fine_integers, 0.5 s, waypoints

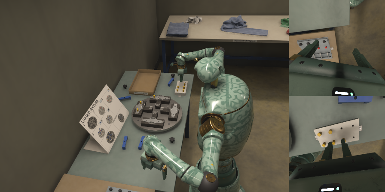R 337 -571 925, -1 0 -100, 0 -100 0, 28. L 341 451 1045, 0 0 -100, -94 34 0, 110. Base. Camera 106 1190 2126, 25 -76 -61, -97 -24 -9
33659,-57129,92457,31409,2,-155,2759,34081,45065,104533,-17981,25718,-13,11000,0,0,0

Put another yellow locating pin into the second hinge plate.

31585,-59658,91428,31361,10,-276,2759,34097,45077,104523,-17979,25718,-3,11000,2,-1,-1
